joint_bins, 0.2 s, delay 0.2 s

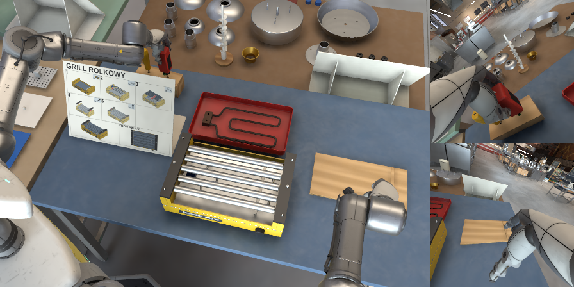R joints 88 80 -103 88 100 -29 33, 741 -464 250, 1 26 -96, 100 -5 0, 73, tips 9 -10 133, 16 112 134, 7 47 80, -11 44 72. L joints 84 61 -103 79 62 -45 79, 815 413 186, 2 -1 -100, -93 -38 -2, 36, tips 14 -24 134, 26 -76 135, 6 -76 135, -11 -47 60. Torso joints 757. Base. Camera 148 -504 1280, 38 39 -84, 66 -75 -4

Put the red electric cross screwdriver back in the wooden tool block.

128 128 128 128 128 128 128 180 128 128 128 128 128 128 128 128 128 128 128 128 128 128 128 128 128 128 128 94 128 128 128 128 127 128 128 128 128 128 128 128 128 128 128 128
